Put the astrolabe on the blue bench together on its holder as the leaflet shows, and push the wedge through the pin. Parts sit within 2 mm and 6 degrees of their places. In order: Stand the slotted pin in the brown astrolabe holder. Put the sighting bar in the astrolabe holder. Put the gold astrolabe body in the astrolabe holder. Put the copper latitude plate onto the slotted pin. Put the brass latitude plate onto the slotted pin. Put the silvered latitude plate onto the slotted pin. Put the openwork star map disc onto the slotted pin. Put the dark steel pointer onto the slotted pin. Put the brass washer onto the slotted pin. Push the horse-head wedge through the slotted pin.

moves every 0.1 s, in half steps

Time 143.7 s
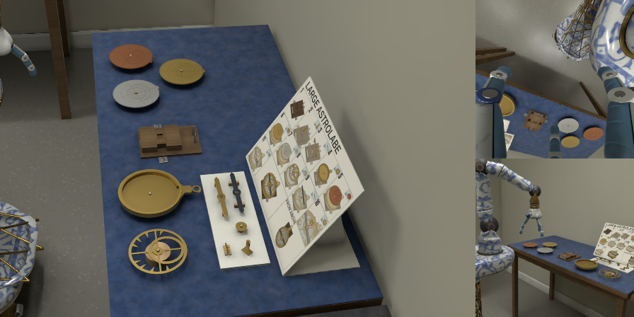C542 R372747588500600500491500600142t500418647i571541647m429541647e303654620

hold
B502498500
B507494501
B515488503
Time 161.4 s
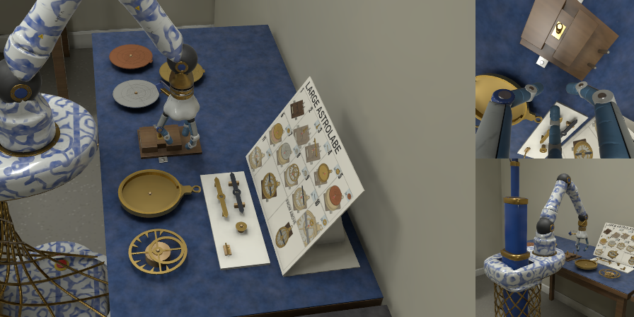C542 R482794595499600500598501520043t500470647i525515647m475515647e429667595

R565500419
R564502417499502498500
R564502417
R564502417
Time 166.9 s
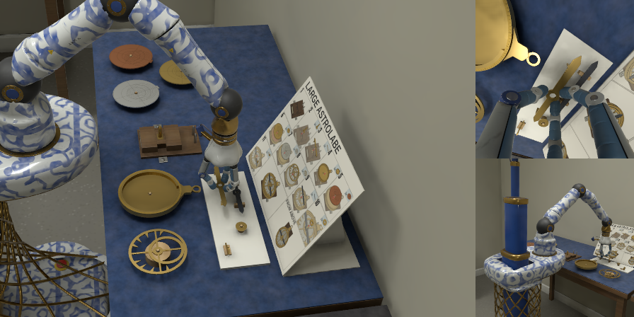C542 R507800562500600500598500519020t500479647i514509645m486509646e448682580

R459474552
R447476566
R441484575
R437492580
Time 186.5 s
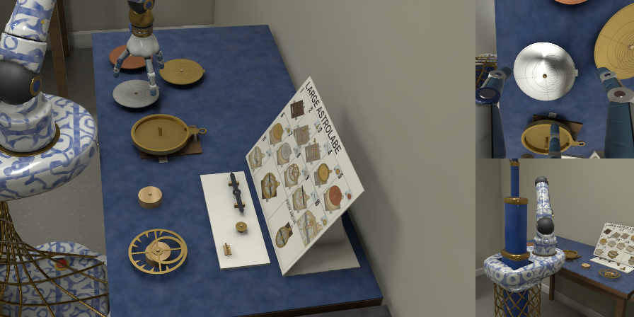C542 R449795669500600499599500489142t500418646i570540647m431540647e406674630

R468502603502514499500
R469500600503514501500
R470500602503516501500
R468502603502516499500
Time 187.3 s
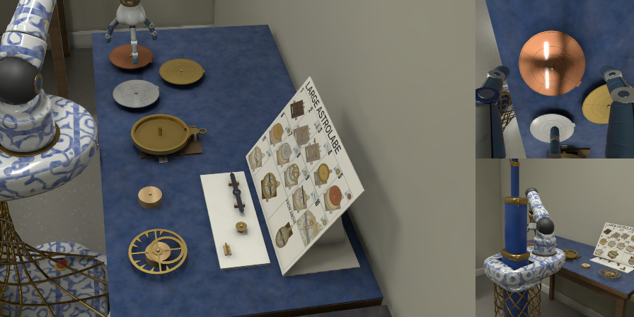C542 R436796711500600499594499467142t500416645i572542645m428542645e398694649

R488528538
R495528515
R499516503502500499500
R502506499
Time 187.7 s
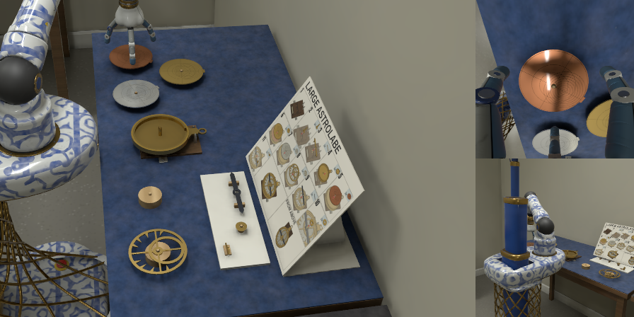C542 R435802716500600500594500465142t500416645i572542645m428542645e399700653

R502500499500500500500
hold
hold
hold
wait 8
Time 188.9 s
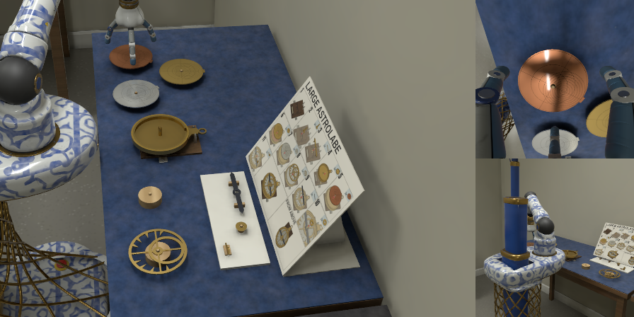C542 R435802716500600500594500465142t500416645i572542645m428542645e399700653

R497508499500498500500
R494520502500496500500
R495528503
R497530502
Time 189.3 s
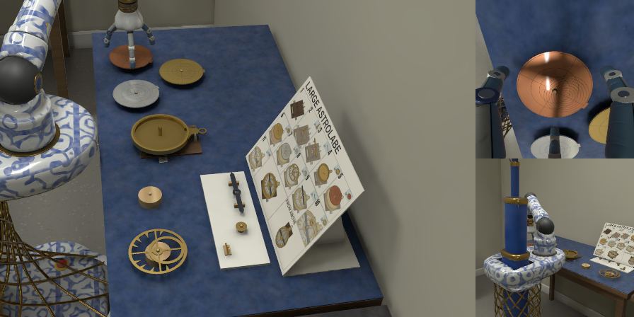C542 R434806716500600499594500466142t500416645i572542645m428542645e399701654

R500530500
R500524500
R500514500
hold
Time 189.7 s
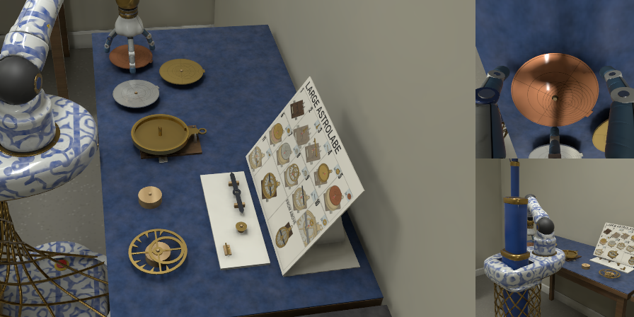C542 R434810716500600499594500466142t500416645i572542645m428542645e399704655

hold
Rt500506501i495497501m505497501
Rt500508501i493496501m507496501
Rt500507501
Rt500504500i495497500m505497500
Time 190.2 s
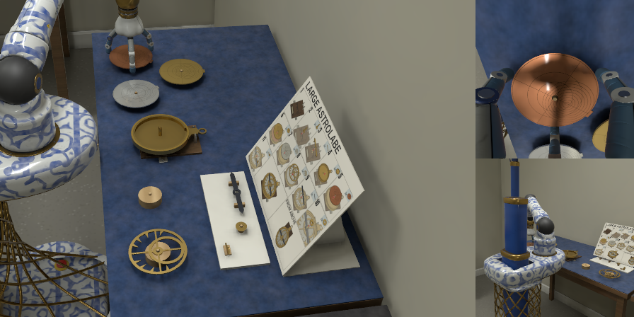C542 R434810716500600500594500466137t500424647i566538646m434538646e399704655

Rt500503500i495497500m501500500
Rt500501500i499500500
Rt500502502i493497503m508496503
Rt500507503i487493504m515491504
Rt500511503i482490504m519489504
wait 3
R500492500
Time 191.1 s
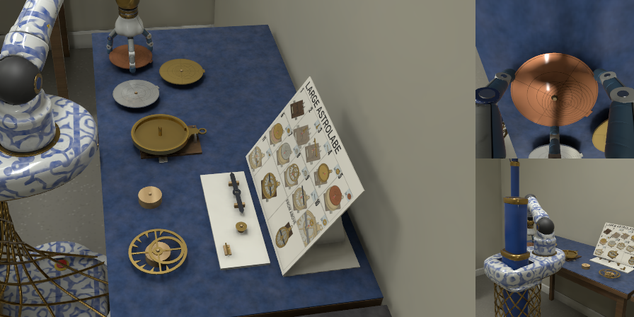C542 R434810716500600500594500466132t500426648i564536647m435537647e399704655

R499484498
R499472498
R500462500
R500458500
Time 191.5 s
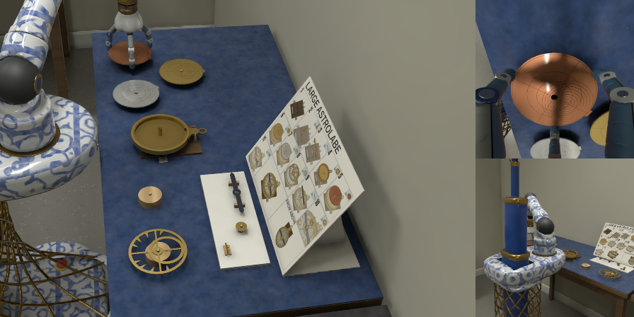C542 R434806716500600500594500466133t500425648i564536647m435537647e399701654

R502466499
R501480497
hold
hold
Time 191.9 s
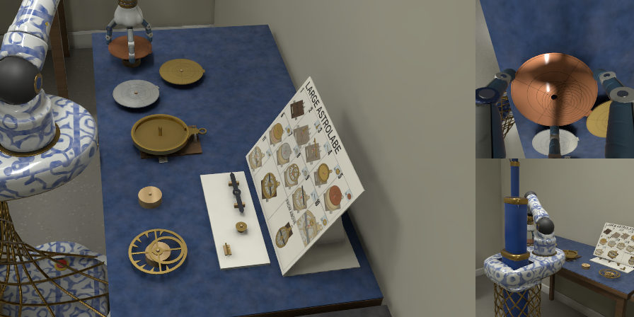C542 R434801716500600500594500466133t500425648i564536647m435537647e398699652

hold
R504492491500498500500
R506484480500496500500
R514474458500492500500e495460477
R518468439500488500500
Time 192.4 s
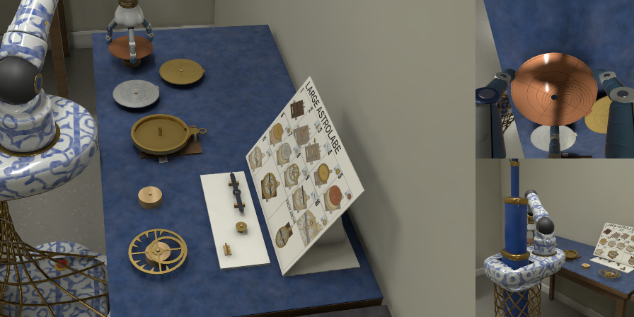C542 R435799712500600500595500469133t500425648i564536647m435537647e398695650

R524470421500486500500i483492503m517489503
R529478411500484500500
R532488404500486500500
R531494400498486501500
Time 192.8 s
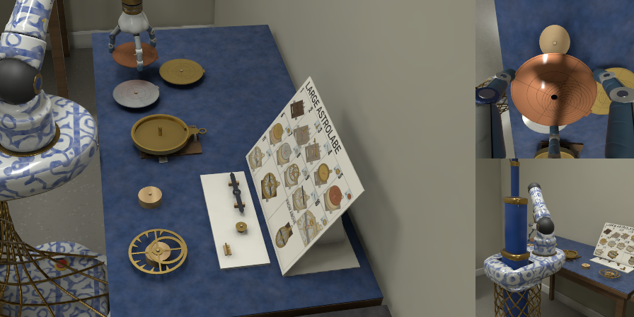C542 R441794694500600501598500479133t500425647i564536647m435536647e400682640

R533496399498486501500
R533496399498484501500
R533498399498486501500
R533498399498486501500
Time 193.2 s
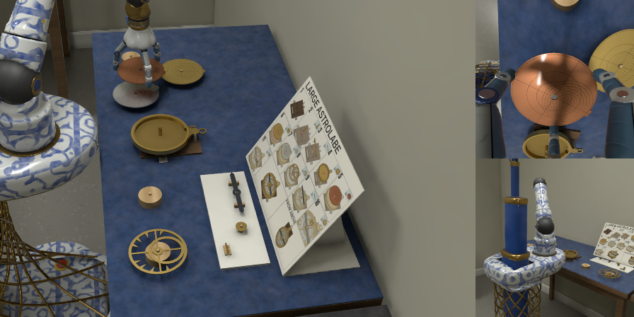C542 R447794673500600501599500490133t500425647i564536647m434536647e405674630

R533498399497486499500
R533496399497486499500
R532496402500486500500
R532498402500486500500
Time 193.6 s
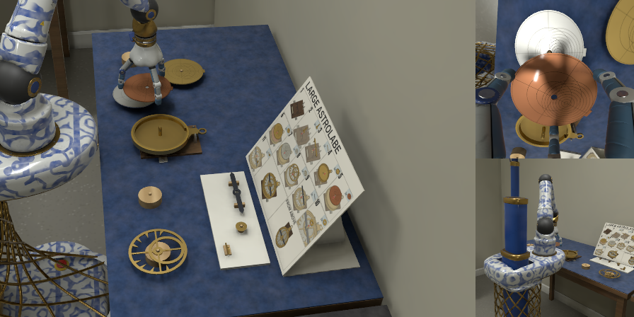C542 R454794652500600501600500500133t500425647i564536647m434536647e410668620

R531498400498484501500t499511502i484492502m519491503
R533498399498484501500
R532498402498486501500
R531498407497488499500
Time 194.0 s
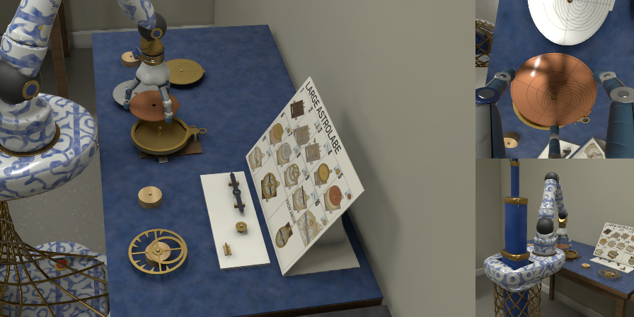C542 R461794631499600501599500512133t500425647i564536647m435537647e416665609

R525500423499490498500
R519506441500490500500
R511514465
R507518484
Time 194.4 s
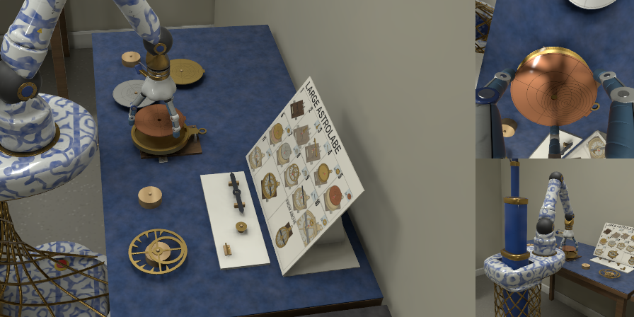C542 R465796618500600501598500518133t500425647i564536647m435537647e420665604

Rt499511502m518489503
R500502500
hold
hold
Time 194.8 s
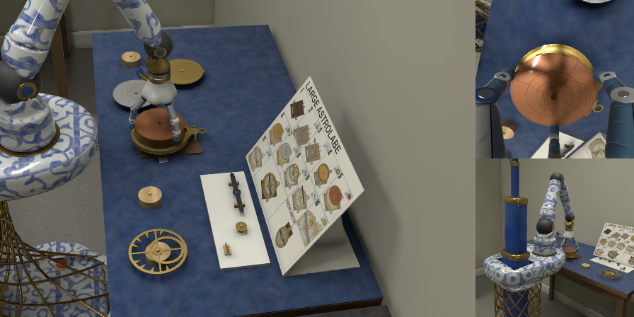C542 R465797617500600501598500518133t500425647i563536647m435537647e421666604

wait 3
R500500500
R502504499499500498500
R503506501
R501506502497498499500
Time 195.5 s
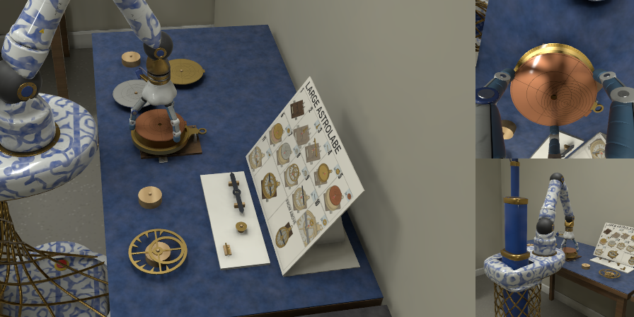C542 R465798617500600500598500518133t500425647i563536647m435536647e422666605

R500508500
R500510500500500500500
R500512500
R500512500
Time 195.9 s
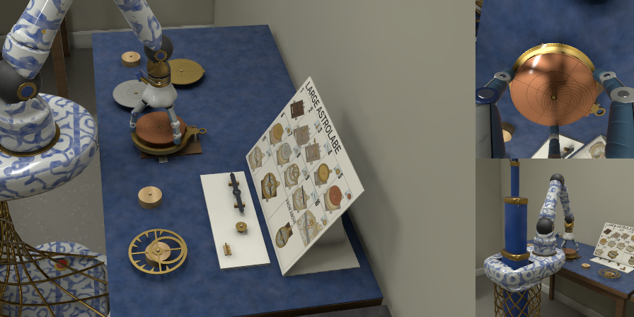C542 R466801618500600500598500519133t500425647i563536647m435536647e423668606

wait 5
Rt499511502i485492503m517489503
Rt499511502
Rt499511502
Rt499511502
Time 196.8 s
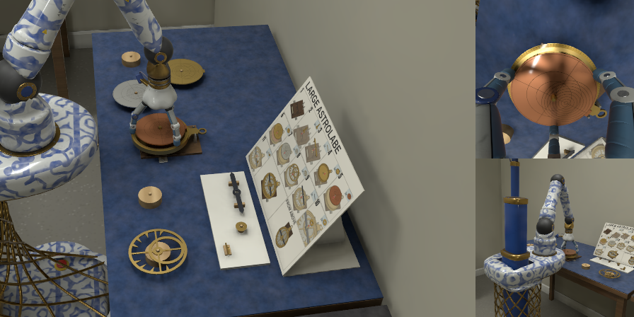C542 R465802618500600500598500519133t500425647i564536647m435536647e424668607

Rt499511502m518490503
R500500500t499508502i488494502m514492503
Rt500503501i496498501m504498501
Rt500499500i501500500m499500500
Rt500499500i501501500m499501500
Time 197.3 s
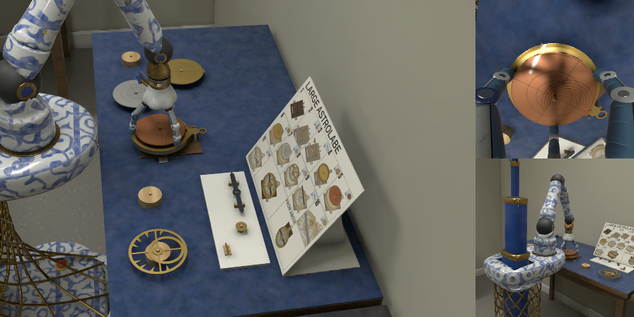C542 R465802618500600500598500519135t500423647i565536647m433536646e424669607

Rt500498500i502501500m499501500
Rt500496500i504503500m496503500
Rt500493499i507505499m494505499
hold
Rt500497499
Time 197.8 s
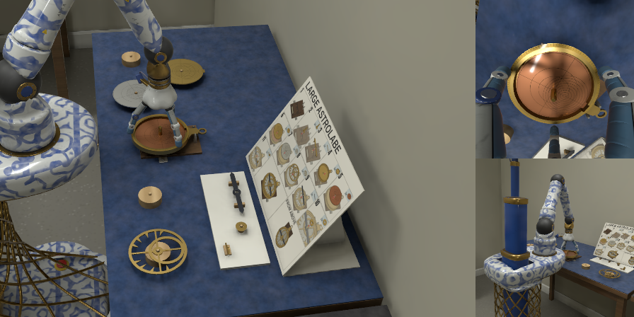C542 R465802618500600500598500519142t500417646i572541646m428541646e424668607

hold
Ri500501500
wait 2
R500488500
R499474503
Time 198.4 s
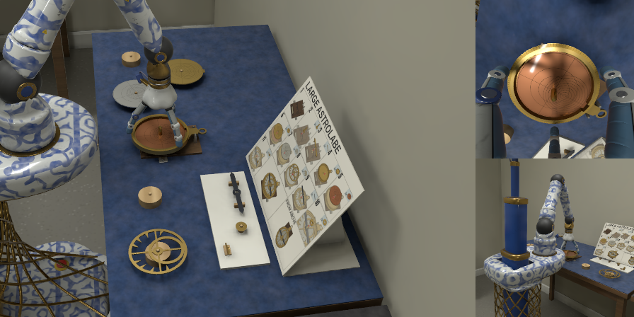C542 R466801618500600500598500519142t500416646i573542646m427542645e424668606

R502460518
R504456540
R508472568500502500500e480502532
R512490594500504500500
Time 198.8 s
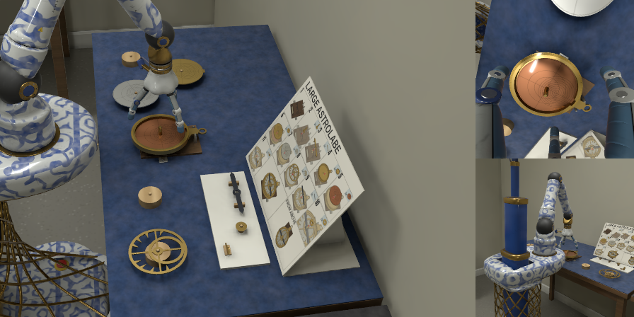C542 R466794625500600500598500518142t500416646i573542646m427542645e418666608

R515502606500504500500
R514504609500504500500
R514502609
R513502610502504499500
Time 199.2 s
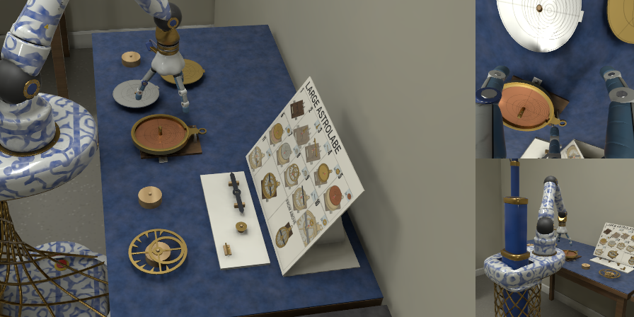C542 R470794648500600499599500515142t500416646i573542646m427542645e419672620

R513502607502504499500
R513502607502504499500
R514502609
R514502609502504499500
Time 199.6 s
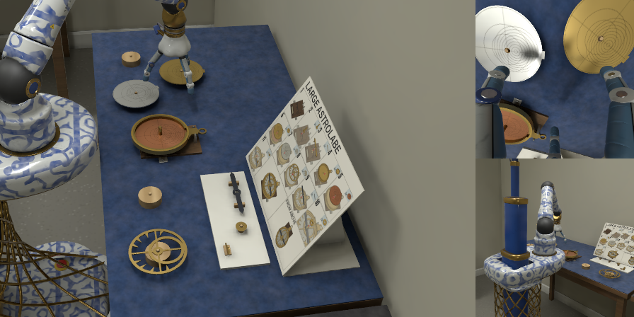C542 R473795671500600499599500513142t500416646i573542646m427542645e420682631

R514502609
R514504605502504499500
R512514590
R509524570
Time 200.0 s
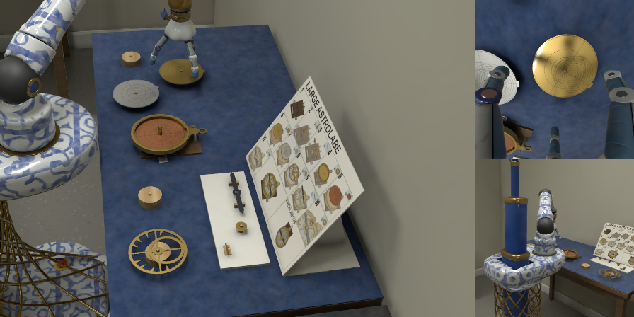C542 R475796692500600499599501510142t500416646i573542646m427542645e423696642

R507528541
R505528516
R504518502
hold
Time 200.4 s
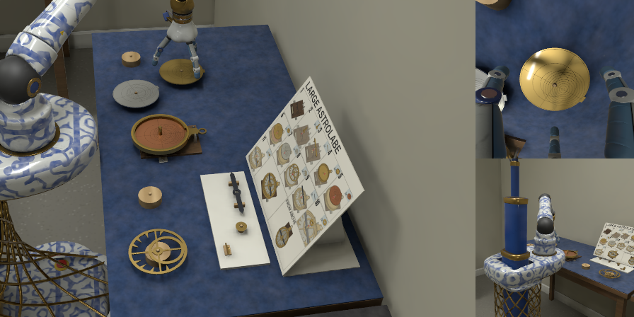C542 R476802697500600499599500510142t500416646i573542646m427542645e424703645

R500500500502502499500
hold
hold
hold
hold
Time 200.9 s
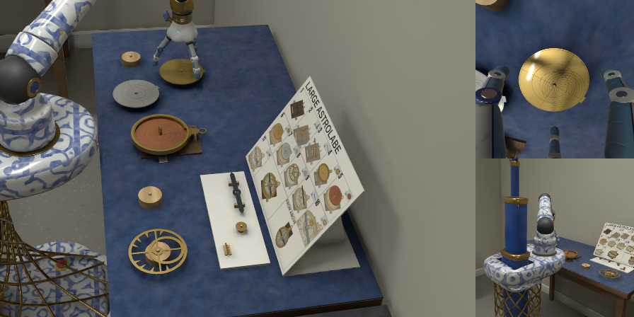C542 R476802697500600500600500509142t500416646i573542646m427542645e424702645

R498508501
R495518503
R495528503
R497532502
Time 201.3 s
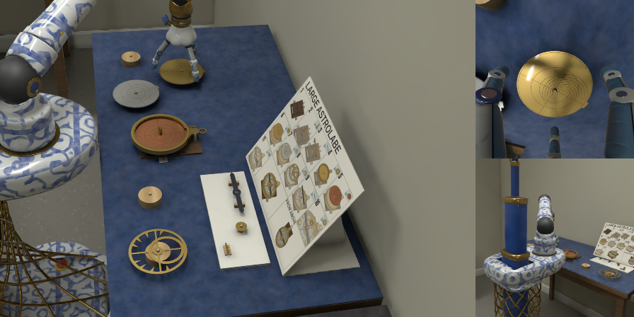C542 R475806698500600500600500509142t500416646i573542646m427542645e424704645

R498530501
R500522500
R499514498
hold
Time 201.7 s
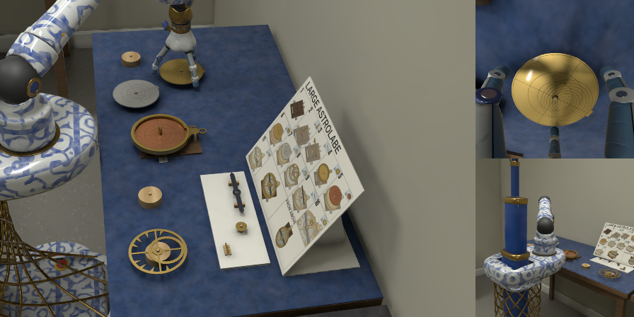C542 R475810698500600500600500509142t500416646i573542646m427542645e425707646

R500500500
hold
Rt500508501i495497501m505498501
Rt500513501i490494501m510495501
Ri490494501m506497501
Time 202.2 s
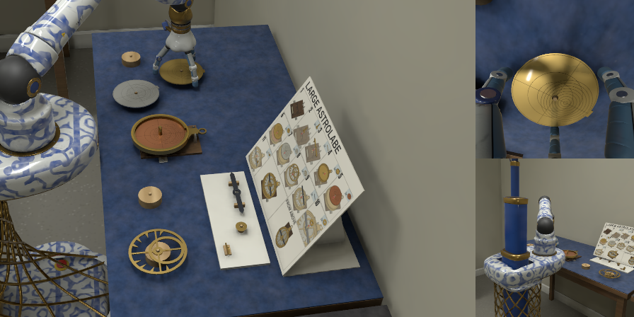C542 R475810698500600500600500509140t500423647i568539647m432539646e425707646

Rt500502500i496498500m505497500
Rt500499501i497498502m504497502
Rt500504502i491495503m511494503
Rt500510503i485491504m516491504
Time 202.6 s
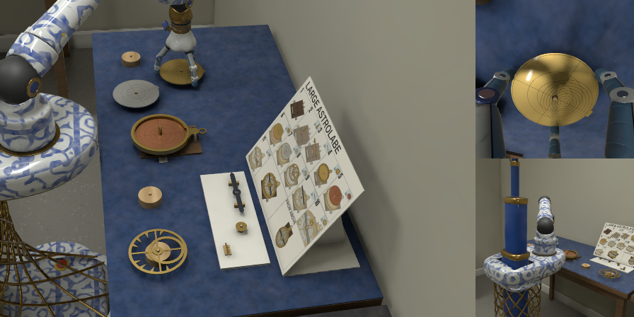C542 R475810698500600500600500509133t500426648i565537647m435537647e425707646

Rt500511503i484491504m516491504
Rt500510502
Ri485492503
hold
Rm516491503
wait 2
R500492500
R500484500
R500470500
